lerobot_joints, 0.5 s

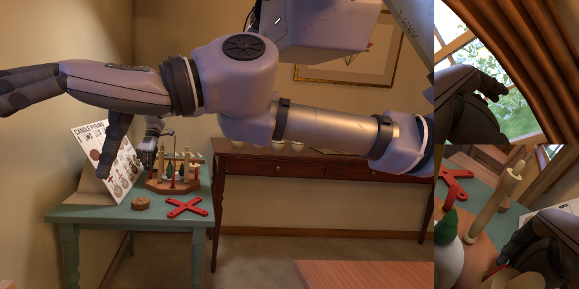R joints 24 27 51 63 -87 -102, 450 -410 76, -2 3 -100, 16 99 3, 8, tips 14 33 124, 21 58 125, 5 55 125, -12 43 56, -28 40 51. L joints -36 22 134 -29 -33 60, 388 333 342, 61 -1 -79, -77 -26 -58, 96, tips 15 12 123, 26 -105 124, 5 -106 125, -16 -106 122, -40 -102 103. Torso joints 679. Base. Camera 225 601 406, -6 -98 -20, -100 4 7
{"right_j1.pos": 24.3, "right_j2.pos": 26.7, "right_j3.pos": 50.5, "right_j4.pos": 62.9, "right_j5.pos": -87.1, "right_j6.pos": -102.2, "right_grip.pos": 9, "right_thumb_x.pos": 14.5, "right_thumb_y.pos": 32.9, "right_thumb_z.pos": 124.3, "right_index_x.pos": 21.4, "right_index_y.pos": 58.2, "right_index_z.pos": 125.4, "right_middle_x.pos": 5.0, "right_middle_y.pos": 54.6, "right_middle_z.pos": 124.9, "right_ring_x.pos": -11.8, "right_ring_y.pos": 42.7, "right_ring_z.pos": 55.7, "right_little_x.pos": -27.7, "right_little_y.pos": 39.9, "right_little_z.pos": 50.9, "left_j1.pos": -35.9, "left_j2.pos": 22.5, "left_j3.pos": 134.0, "left_j4.pos": -29.0, "left_j5.pos": -32.5, "left_j6.pos": 59.5, "left_grip.pos": 100, "left_thumb_x.pos": 15.0, "left_thumb_y.pos": 12.0, "left_thumb_z.pos": 123.1, "left_index_x.pos": 25.9, "left_index_y.pos": -105.4, "left_index_z.pos": 124.4, "left_middle_x.pos": 5.0, "left_middle_y.pos": -106.2, "left_middle_z.pos": 125.3, "left_ring_x.pos": -16.1, "left_ring_y.pos": -106.3, "left_ring_z.pos": 121.7, "left_little_x.pos": -39.7, "left_little_y.pos": -102.0, "left_little_z.pos": 103.2, "t1.pos": 679.0, "forward.pos": 0.0, "left.pos": 0.0, "turn_left.pos": 0.0}

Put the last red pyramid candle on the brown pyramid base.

{"right_j1.pos": 24.4, "right_j2.pos": 26.7, "right_j3.pos": 50.4, "right_j4.pos": 62.8, "right_j5.pos": -87.1, "right_j6.pos": -102.2, "right_grip.pos": 29, "right_thumb_x.pos": 14.4, "right_thumb_y.pos": 24.0, "right_thumb_z.pos": 124.3, "right_index_x.pos": 22.5, "right_index_y.pos": 68.5, "right_index_z.pos": 125.5, "right_middle_x.pos": 5.0, "right_middle_y.pos": 68.9, "right_middle_z.pos": 124.9, "right_ring_x.pos": -11.8, "right_ring_y.pos": 41.7, "right_ring_z.pos": 60.7, "right_little_x.pos": -27.7, "right_little_y.pos": 38.9, "right_little_z.pos": 54.9, "left_j1.pos": -35.9, "left_j2.pos": 22.4, "left_j3.pos": 134.0, "left_j4.pos": -29.0, "left_j5.pos": -32.5, "left_j6.pos": 59.5, "left_grip.pos": 100, "left_thumb_x.pos": 15.0, "left_thumb_y.pos": 11.9, "left_thumb_z.pos": 123.1, "left_index_x.pos": 25.9, "left_index_y.pos": -105.4, "left_index_z.pos": 124.4, "left_middle_x.pos": 5.0, "left_middle_y.pos": -106.2, "left_middle_z.pos": 125.3, "left_ring_x.pos": -16.1, "left_ring_y.pos": -106.3, "left_ring_z.pos": 121.7, "left_little_x.pos": -39.7, "left_little_y.pos": -102.0, "left_little_z.pos": 103.2, "t1.pos": 678.9, "forward.pos": 0.0, "left.pos": 0.0, "turn_left.pos": 0.0}
